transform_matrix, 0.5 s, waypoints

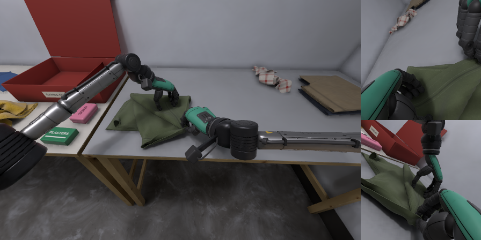R 534 -25 29, 36 21 -91, 79 45 42, 0, tips 15 47 120, 22 60 126, 5 58 126, -13 51 122, -28 53 109. L 665 54 26, 1 0 -100, -48 88 -1, 44, tips 15 -17 124, 21 -76 126, 4 -76 126, -12 -76 122, -28 -78 110. Base. Head 0 27. Camera 227 0 381, 71 0 -71, 0 -100 0
right matrix: -0.496 0.791 0.357 0.534 0.868 0.448 0.213 -0.025 0.008 0.416 -0.909 0.029; gripper: 0.000; thumb: 0.015 0.047 0.120; index: 0.022 0.060 0.126; middle: 0.005 0.058 0.126; ring: -0.013 0.051 0.122; little: -0.028 0.053 0.109
left matrix: -0.879 -0.476 0.013 0.665 -0.476 0.879 -0.005 0.054 -0.009 -0.010 -1.000 0.026; gripper: 0.044; thumb: 0.015 -0.017 0.124; index: 0.021 -0.076 0.126; middle: 0.004 -0.076 0.126; ring: -0.012 -0.076 0.122; little: -0.028 -0.078 0.110
base: 0.000 0.000 0.000
head: -0.001 0.472

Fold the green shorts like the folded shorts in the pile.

right matrix: -0.496 0.792 0.356 0.534 0.868 0.448 0.213 -0.025 0.009 0.415 -0.910 0.029; thumb: 0.021 0.077 0.101; index: 0.020 0.034 0.114; middle: 0.005 0.043 0.119
left matrix: -0.879 -0.476 0.009 0.665 -0.476 0.879 -0.001 0.055 -0.007 -0.005 -1.000 0.022; gripper: 0.000; thumb: 0.017 -0.047 0.117; index: 0.020 -0.056 0.121; middle: 0.004 -0.063 0.123; ring: -0.012 -0.064 0.122; little: -0.028 -0.067 0.110
